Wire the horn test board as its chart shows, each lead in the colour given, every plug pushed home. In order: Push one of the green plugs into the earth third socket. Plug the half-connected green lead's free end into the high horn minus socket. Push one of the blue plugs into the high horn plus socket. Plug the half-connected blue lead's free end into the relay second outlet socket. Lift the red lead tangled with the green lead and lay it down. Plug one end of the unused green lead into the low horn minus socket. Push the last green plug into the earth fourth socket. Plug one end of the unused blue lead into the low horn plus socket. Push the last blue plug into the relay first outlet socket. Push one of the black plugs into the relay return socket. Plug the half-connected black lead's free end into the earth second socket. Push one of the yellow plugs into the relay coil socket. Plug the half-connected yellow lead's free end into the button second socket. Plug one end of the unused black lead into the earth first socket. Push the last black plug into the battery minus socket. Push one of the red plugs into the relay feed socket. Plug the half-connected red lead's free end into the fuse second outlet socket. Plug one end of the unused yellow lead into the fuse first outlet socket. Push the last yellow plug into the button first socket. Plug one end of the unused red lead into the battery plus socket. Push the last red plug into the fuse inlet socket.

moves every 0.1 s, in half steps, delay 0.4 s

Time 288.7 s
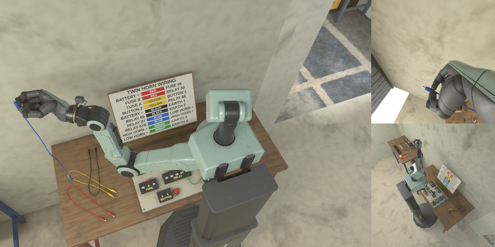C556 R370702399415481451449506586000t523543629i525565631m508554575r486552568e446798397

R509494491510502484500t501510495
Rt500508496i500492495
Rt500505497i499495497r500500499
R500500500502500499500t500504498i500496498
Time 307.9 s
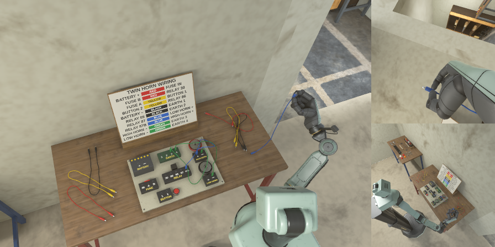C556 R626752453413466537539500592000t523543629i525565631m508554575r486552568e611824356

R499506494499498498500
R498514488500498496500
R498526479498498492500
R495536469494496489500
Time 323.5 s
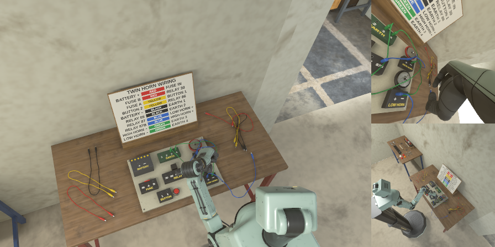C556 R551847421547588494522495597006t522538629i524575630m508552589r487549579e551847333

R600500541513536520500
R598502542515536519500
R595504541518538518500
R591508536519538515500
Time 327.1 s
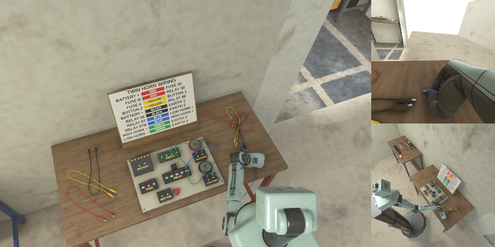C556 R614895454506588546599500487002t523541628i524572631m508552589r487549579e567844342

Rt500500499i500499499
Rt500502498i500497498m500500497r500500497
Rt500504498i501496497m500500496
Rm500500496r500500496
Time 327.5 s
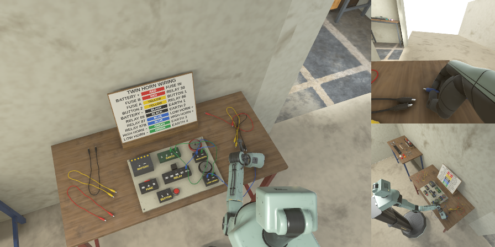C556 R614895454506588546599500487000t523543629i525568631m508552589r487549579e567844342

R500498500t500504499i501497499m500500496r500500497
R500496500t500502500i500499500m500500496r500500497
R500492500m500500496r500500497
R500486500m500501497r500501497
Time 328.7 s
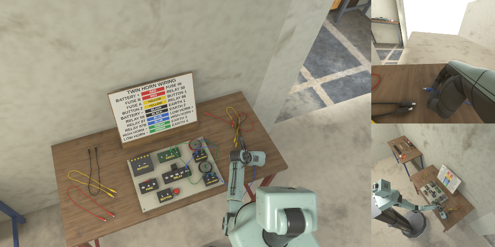C556 R614888454507588546599500487000t523543628i525567630m508553580r487550571e567844342

R500500500
hold
hold
R491492505498496501500t500504498i501497499
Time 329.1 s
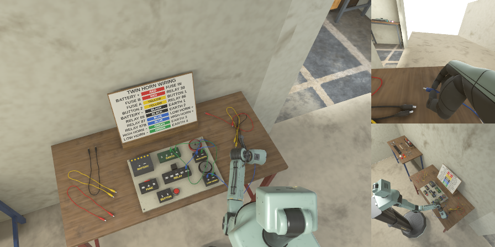C556 R614885454507588546599500487000t523543628i525567630m508553580r487550571e567844343

R480482510494488501500m500500499r500501499
R467466519488478499500m500500498r500501498
R455452530486468498500i500496498m500500497r500501498
R442442537483462498500r500501498
R438438537482458496500i500496499
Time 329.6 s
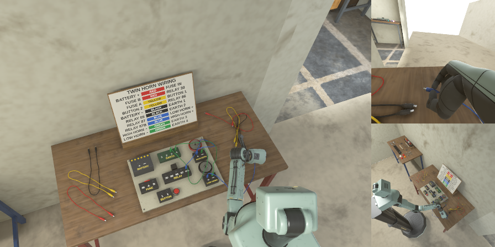C556 R612883455504589545600500491000t523543628i525567630m508553580r487550571e567844343

R432438533481456494500
R425442525480456492500t500504498r500500499
R420444515481456490500m500501499
R413446507481454490500
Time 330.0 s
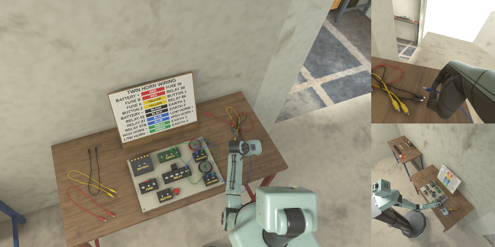C556 R600871461496594533598498518000t523543628i525567630m508553577r486551568e566842350

R408448500482454487500t501505498i501496498
R408452496484454486500t501506497i501495497
R406458488485454485500t500507497i501494497
R406466479487454484500t500508496i501493496
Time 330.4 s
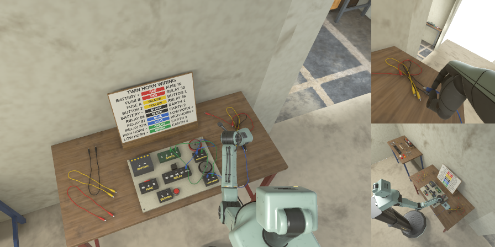C556 R582859464495598517586495550000t523543628i525567631m508554576r487551567e562839356

R406476467489454483500t501509496i502492496
R408486458488456481500i502492495
R409494450490456480500t501510496i502491495
R408496449494454480500
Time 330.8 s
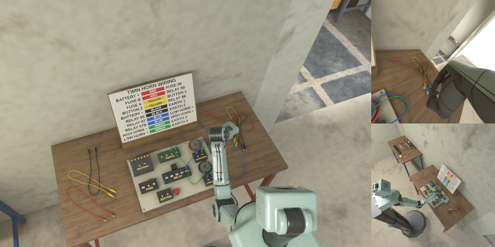C556 R562850461504600506563493577000t523544628i525567631m508554576r487551567e555838357

R412504447496456479500
R413514446495458478500
R417530448497458472500
R422544450500458469500
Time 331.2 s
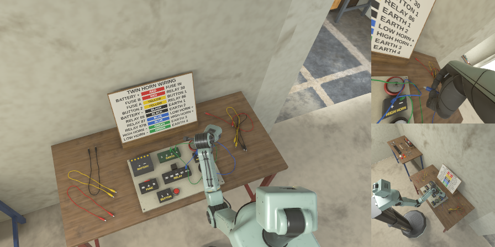C556 R542848450518598504531491594000t523544628i525567631m508554576r487551567e549841350

R429558449501460468500t500508496i501492496
R434564451504462469500i501491495
R444564457506468472500i501492496
R453558466506474477500t500507496i501493496
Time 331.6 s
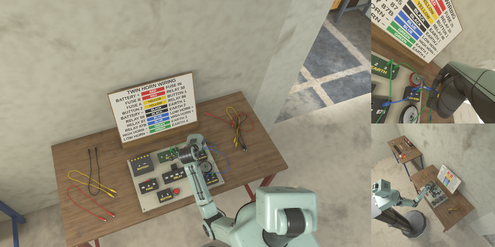C556 R525853439537592511498489599000t523544629i525567631m508554576r487551567e545845338

R468552478506482486500t501508496i502492496
R485544488503490494500t500505498i501495497
R495536496t500504498
R499530498500498500500i500495498
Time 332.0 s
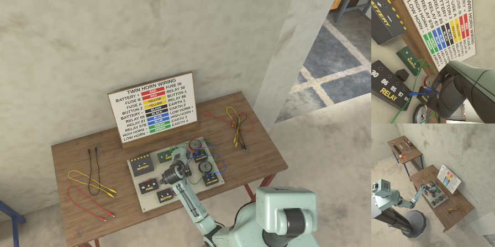C556 R513866430552581526471489595000t523544628i525567631m508554576r487551567e548848325

R500522500
R500512500
R501504502
hold
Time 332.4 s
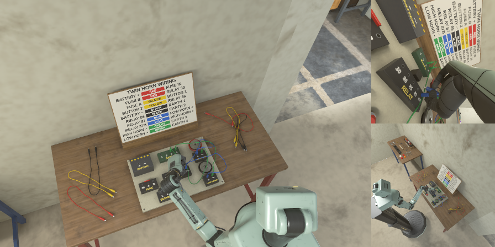C556 R511874429554579530466488593000t523544629i525567631m508554576r487551567e550849322

R500500500
hold
R500500500
R504504503499502494500
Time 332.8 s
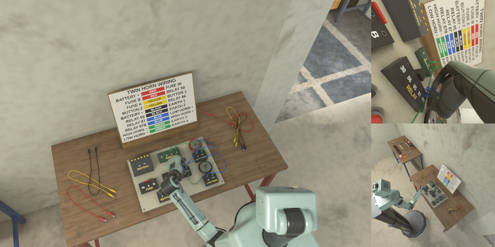C556 R511876429553579530466488593000t523544629i525567631m508554576r487551567e550849322

R505508504499502485500
R504510507498500483500
R504510507499500485500
R505508506499502489500
R505508504
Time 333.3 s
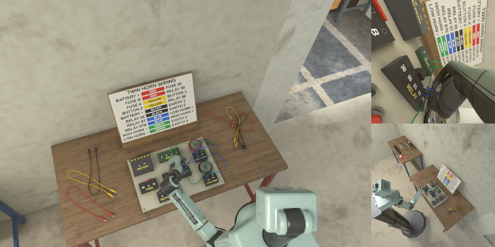C556 R512877429558576529466490594000t523544629i525567631m508554576r487551567e549848323

R505508504500500500500
R505506504
R504506503t501505498i501495497
R502508504t501506497i501494496
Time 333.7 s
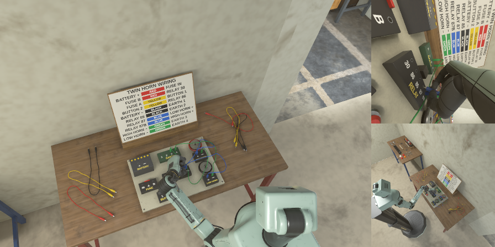C556 R513879431564572528466494594000t523544629i525567631m508554576r487551567e547848325

Rt501507497i501493496
Rt501508496
R496502497502500495500t502509496i502491495
R493500495504500491500t502510496
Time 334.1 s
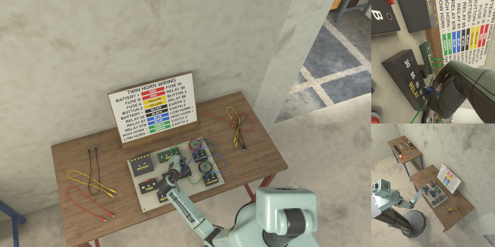C556 R513879431564572528466494594000t522544628i525566631m508554576r487551567e547848325

R490500494505500488500
R490500494503500489500
R490500494503502489500
R488502495503502489500
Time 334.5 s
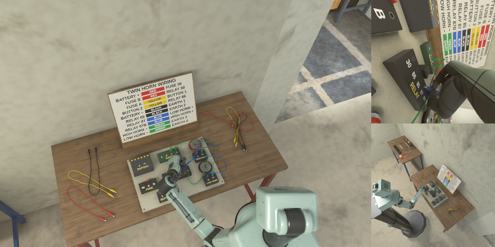C556 R513879431566569529466494594000t522544628i525566631m508554576r487551567e547848325

R487502496503500489500
R487504496503500489500
R487506493503500489500
R488506495503500489500
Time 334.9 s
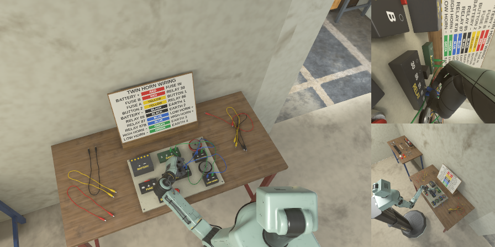C556 R511878430572563530466493594000t522545629i525567631m508554576r487551567e545847325

R492504497503500492500
hold
R497504499
hold
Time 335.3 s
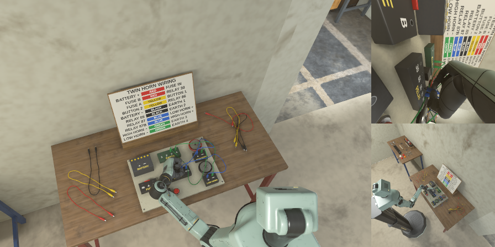C556 R509878429577556532466493594000t521544629i525567631m508554576r487551567e542847326

hold
Rt504512494i502488493
Rt505519489i504482488m500499501r500500501
R500504496t506522486i505478485
Rt506524485i505477484
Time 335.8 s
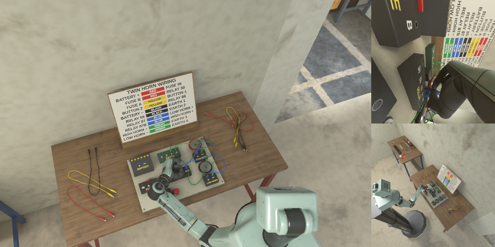C556 R509878429578554532466493594000t521544629i525567631m508554576r487551567e542847326

R499504498501500497500m500500499r500500499
R498504501501500493500t506523486
R500506500501502493500
R503506496502502495500
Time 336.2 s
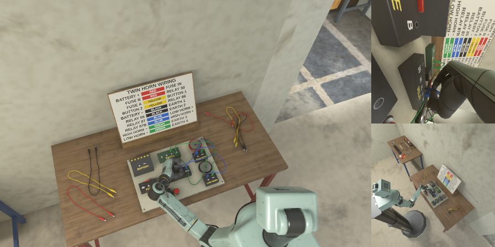C556 R509878429578554533465493594000t521545629i524567631m508553577r486551568e542847326

R502508499
R500508504498500501500
R502508499497498504500
R502508495498498505500
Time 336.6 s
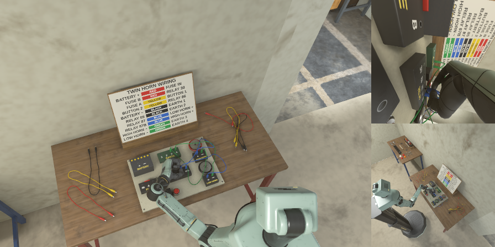C556 R509878429580550533466493594000t522545629i525567632m508554576r487551567e541847326

R499508498497500506500
R497506504497500506500
R497506499
R499506494
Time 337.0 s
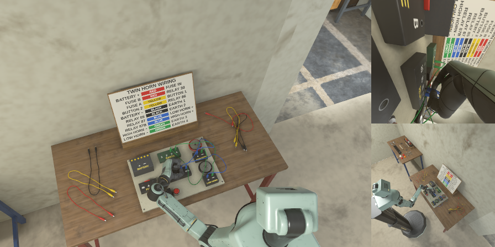C556 R510879429579552533465493594000t522545629i525567632m508554576r487551567e542847326

R498506496
R496506502
hold
R497506499
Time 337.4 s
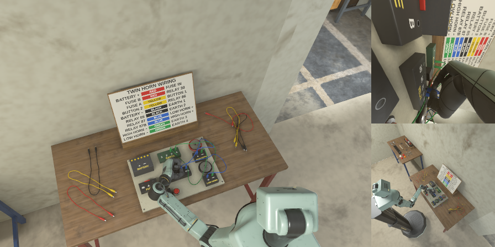C556 R510879429578554532466493594000t522545629i525567632m508554576r487551567e542847326

hold
hold
R497510499
R497512499
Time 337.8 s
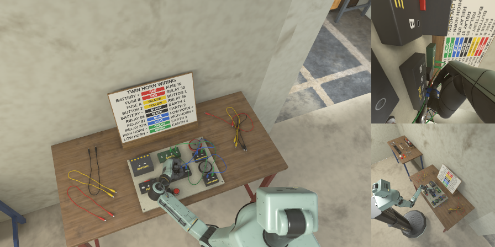C556 R510879429578554532466493594000t522545629i525567632m508554576r487551567e542847326

R496514497
R498518496
R501520497
R502520499
R500516500
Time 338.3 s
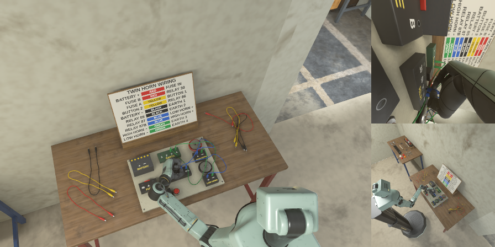C556 R509879429578554532466493594000t521545629i525567632m508554576r487551567e542847326

R498518501
R497518499t505523486
R498518496
hold
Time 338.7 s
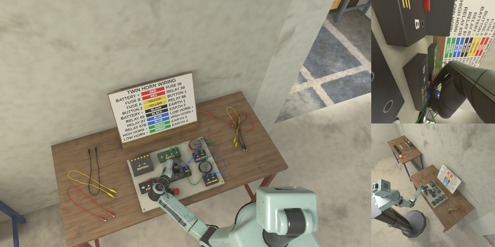C556 R509881429577554533466493594000t521545629i524567632m508554576r487551567e542847326

hold
hold
R500508500
R500500500
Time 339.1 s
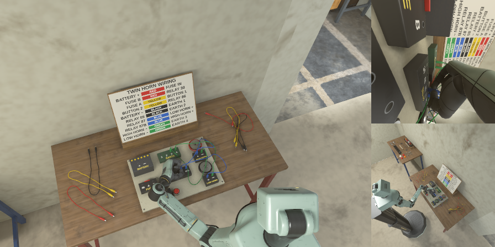C556 R509881429577554533466493594000t520545628i524567632m508554576r487551567e542847326

R500498500
R499496498
R499496498
hold
hold
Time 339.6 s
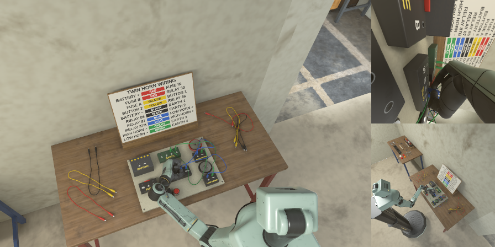C556 R509881429577554532466494594000t520545629i525567632m508554576r487551567e542847326

R499500498t502512493i502487492
R499504498t499500500i500499500
Rt500499500i500501500
hold
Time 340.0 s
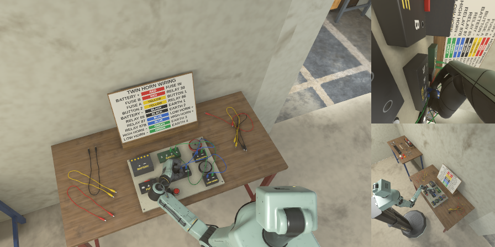C556 R509881429578554532466494594000t521545629i525567632m508554576r487551567e542847326

Rt501499500i500501500
Rt500498500i500501500
R499498498t501494500i500505500m500500501r500500501
R495492498t501492500i499509498m500499506r500498506
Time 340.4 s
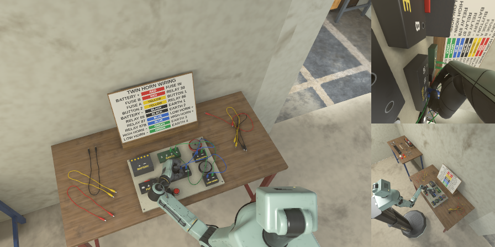C556 R509881429577554532465494594000t520544629i524569633m508554576r487551567e542847326

R487478496498500505500m500499507r500497508
R481464494495500512500t501498500i500503499m500500507r500497508
R478450493492498520500t501500500m499500507r500499506
R481442494492498524500i500499500m499500506r500500504
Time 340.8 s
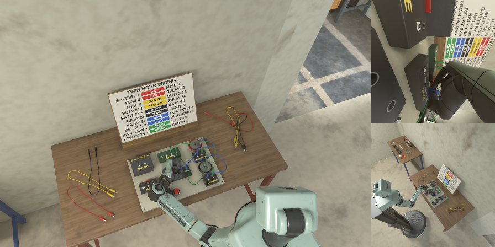C556 R509880428577554532466494594005t521539629i524574632m508553578r487551569e542847326

R486452494492500520500i500499500m500500504
R491468496496500513500m500500502
R495484498r500500501
R498496501498500501500
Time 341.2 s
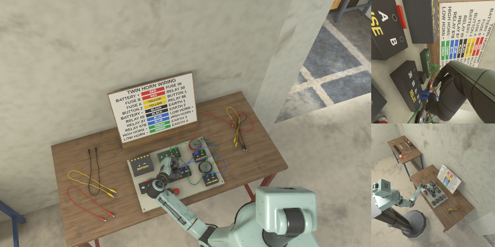C556 R504871427569566530465494594009t522537629i524577631m508552587r487548578e541847326

hold
hold
R496496502499506503500t500499500
R490488507497512508500
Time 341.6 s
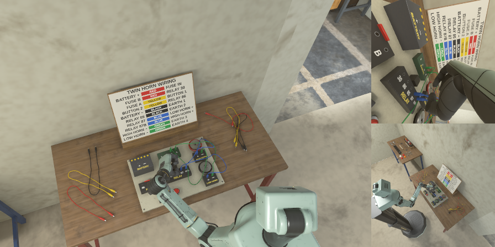C556 R502867426565571529465494594009t522537629i524577631m508552589r487548580e541846327

R482476514496520513500
R476466519494528519500
R468460526495536525500
R461458529497542529500
